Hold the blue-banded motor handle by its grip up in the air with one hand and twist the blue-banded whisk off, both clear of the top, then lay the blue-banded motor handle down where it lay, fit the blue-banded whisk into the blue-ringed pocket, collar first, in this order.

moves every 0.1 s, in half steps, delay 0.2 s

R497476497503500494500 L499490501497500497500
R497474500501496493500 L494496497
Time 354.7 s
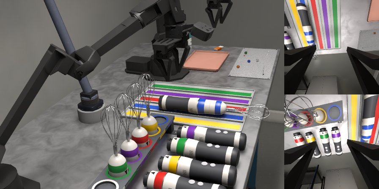C525 R511594475499600499549501587066 L558580553499600501549499587066

R496472502500488492500 L488506489
R493466505496476486500 L476520479497498497500
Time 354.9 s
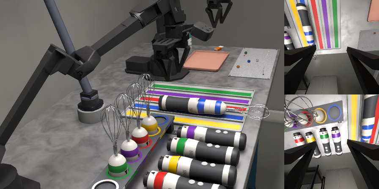C525 R511594475499600499549501587066 L558580553500600501549499587066

R492462509495466482500 L467534468497496497500
R488454511493460478500 L458544460
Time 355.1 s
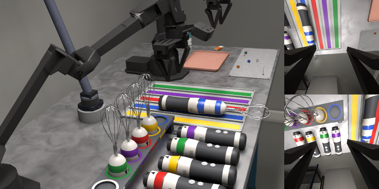C525 R511595475499600498545502589066 L557581552500600501549500587066

R485438511494456473500 L454550456497498497500
R483434509494456473500 L452556454499498499500
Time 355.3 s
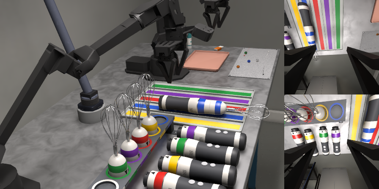C525 R511596476502600495535504594066 L554585549500600500548500588066

R485434508494456473500 L452560454499498499500
R485436508494456473500 L452562454500496497500
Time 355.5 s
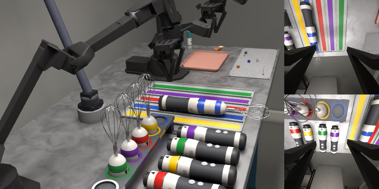C525 R511595477507599493524506597066 L550589546500600500547500588066

R485438508493454472500 L452562451
R486438509493454472500 L454560450500496497500
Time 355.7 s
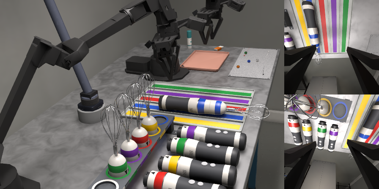C525 R510594478512599491512508599066 L547594542501600500546500589066

R486438509493454475500 L454560450
R486438509493454475500 L454560450499498499500
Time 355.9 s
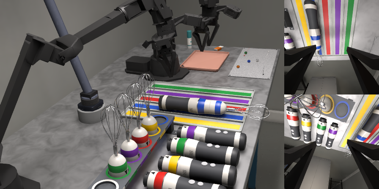C525 R510592479518598490500510599066 L543598539501600500545499589066

R486438509493456475500 L452560451499498499500
R486438509494456473500 L452560451499496499500
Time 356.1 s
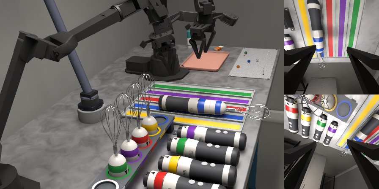C525 R509591480523597489488514598066 L540603535502600500544499590066

R485438511494454473500 L452558451
R486438509494454473500 L454560453500498500500
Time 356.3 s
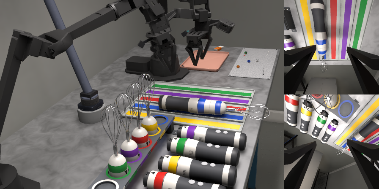C525 R509590481528595490476518596066 L536608531502600500543499590066

R485438511494454473500 L455562454500498500500
R485438511496454475500 L460568461
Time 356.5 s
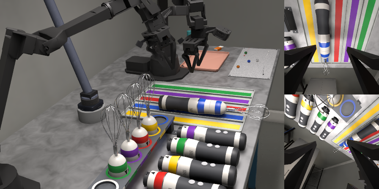C525 R509589482534594491465521591066 L533612528502600500542499591066

R485438511496454475500 L463572466499498499500
R485440508495458476500 L472572475499498499500
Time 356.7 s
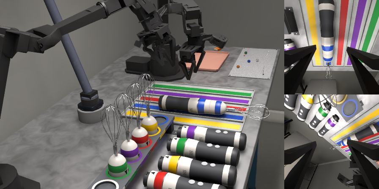C525 R508588483539592493455526586066 L530617524502600500541499591066

R485442508496462478500 L479568481
R486444506499470480500 L488554486
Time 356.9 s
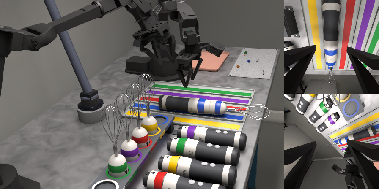C525 R508587484543590495446530579066 L527623522502600500541499591066

R487448502502478483500 L492538490
hold
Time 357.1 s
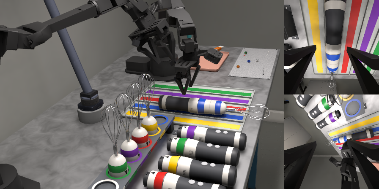C525 R507586485546589498440533573066 L526628521502600500540499591066

hold
R491454495504498490500
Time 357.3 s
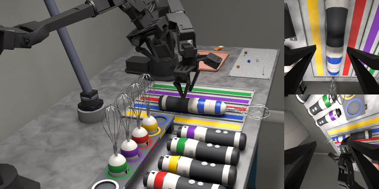C525 R507585486548588499438535570066 L526631521502600500540499591066

hold
hold
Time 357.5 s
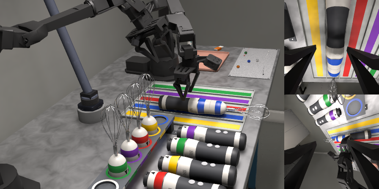C525 R507585486548588499437535570066 L525631521502600500540499591066

R491454498504494490500 L502504504499498501500
R490452499502486489500 L505512510499492501500
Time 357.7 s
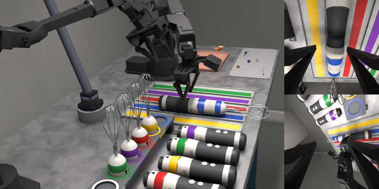C525 R507585486549587499437536569066 L525631521502600500540499591066

R489448503499474483500 L508528515497490503500
R488444508498464479500 L508542515497490503500
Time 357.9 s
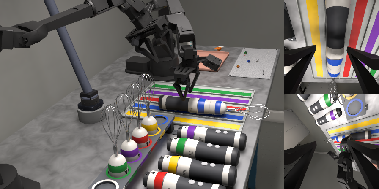C525 R507585486549587499436536568066 L525632521502600501540499592066

R486442509497458476500 L506550511497492503500
R486442509497458476500 L504552504
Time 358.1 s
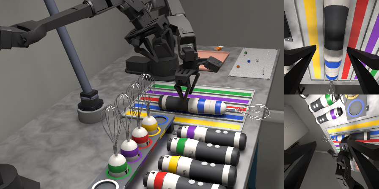C525 R507585487551586502431539561066 L526635523501600500537499593066

R485444508498464479500 L503546500
R485446505499470480500 L503534500
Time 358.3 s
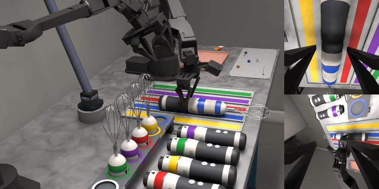C525 R506583488554584506426544552066 L526639523500600500536500593066

R485450502501478484500 L503522500
R487452499
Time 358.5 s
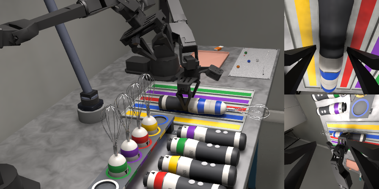C525 R506582488556582509424547544066 L526643523500600500536500593066

hold
L501500499497498500460
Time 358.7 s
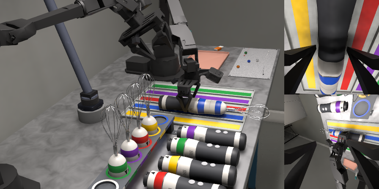C525 R506582489557581511423549540066 L527644523500600500536500593066

L501498499497498500460
L501498499497498500460
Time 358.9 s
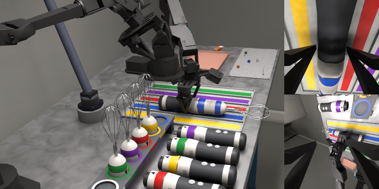C525 R506582489557581511422549539066 L527644523500600500536500593063

L501496499497498500460
L501496499499500499490
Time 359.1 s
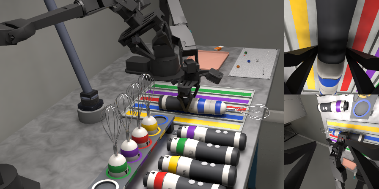C525 R506582489557581511422549539066 L527644523500600500536500593048

L501496499499500499490
L501496499499500499490
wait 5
R494456497505492488500 L501476499
R499452501502482486500 L501452499
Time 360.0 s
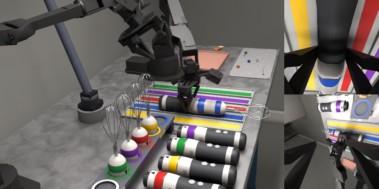C525 R506582489557581511422549539066 L527644523500600500536500593048

R503450506499472483500 L501418499497504497500
R509448508498464479500 L501382493488508495500
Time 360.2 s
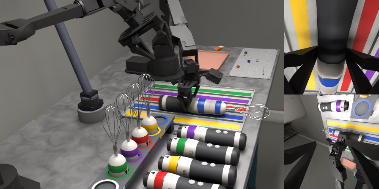C525 R506582489558581512422551536066 L526644524500600502536499593048

R512446508496460478500 L501360487480518490500
R513444509497458476500 L498354487471526484500
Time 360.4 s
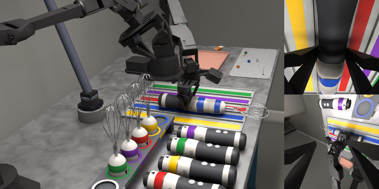C525 R507581491559579516420554527066 L526641526500600505537495593048

R512442508496456478500 L494366492469532483500
R512442508496456478500 L490380496468536482500
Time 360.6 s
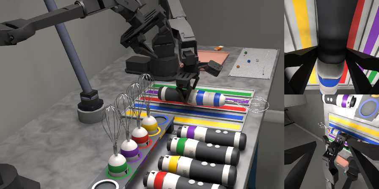C525 R508580492560578521420558516066 L526633526503600501542498591048

R512442508497456476500 L489392503469536480500
R513442512497458476500 L490398505469536480500
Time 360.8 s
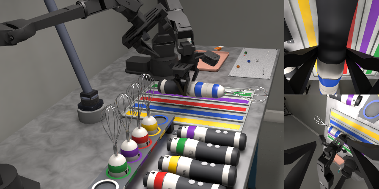C525 R510580493559576526421561503066 L526627525506600495550501587048

R515442513497458476500 L489400503468536482500
R516442515497458476500 L490402505468536482500
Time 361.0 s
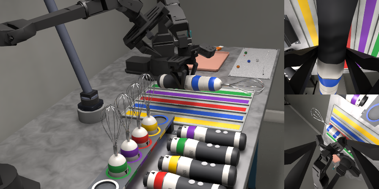C525 R511579494559575531423564492066 L525622526510599490558502581048

R518448516496456478500 L490404505468536482500
R521456516496456478500 L489404506469536480500
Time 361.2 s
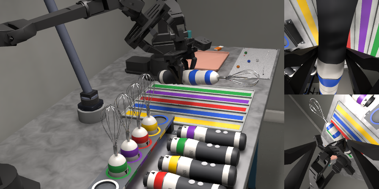C525 R511576496558572537428567481066 L524617527513598484566504575048

R522466517495458479500 L488404505469536480500
R524470519495458482500 L486402506471536482500
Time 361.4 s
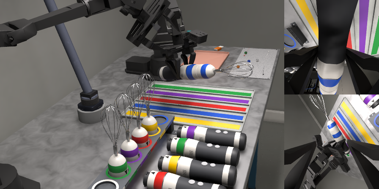C525 R513574497557570542435570471066 L523613527515596477573505568048

R524470519495458482500 L486402506469536483500
R522472517493458483500 L488400505469534483500
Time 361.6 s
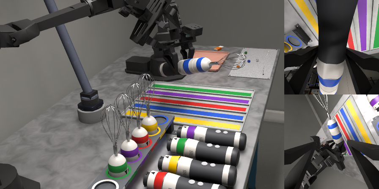C525 R514573498555569547443572461066 L522608528517594472579504561048

R519472515493462483500 L489406506469532483500
R518474513495466485500 L489412506472528486500
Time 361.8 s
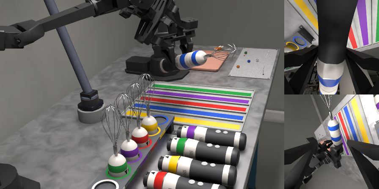C525 R516572500552568552451573453066 L521604528517592465585504553048

R513476509497476489500 L492426506475522489500
R510478507500484492500 L496440504480514493500
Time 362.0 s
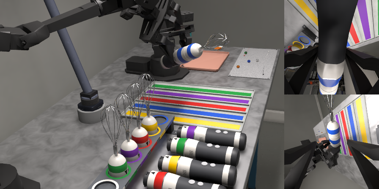C525 R517571501549568555459574446066 L520600529518590460589503546048

R506480503
hold
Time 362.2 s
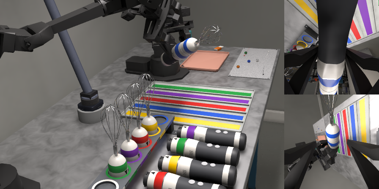C525 R518571502547568557463573443066 L520597529518588457591502541048

hold
R508494510502502504500 L500462500
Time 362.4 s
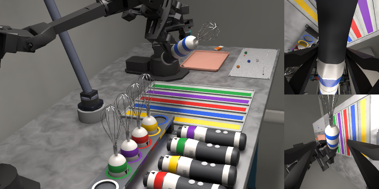C525 R518571502546568558464574443066 L520597529518588456591502541048

R517508520498504511500
R529528534497506519500
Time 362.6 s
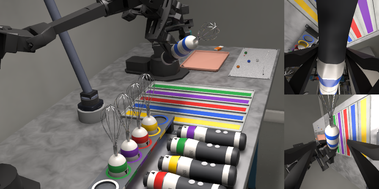C525 R518571502546568558464573443066 L520597529518588456591502541048

R536542546495506520500
R539546546497504516500
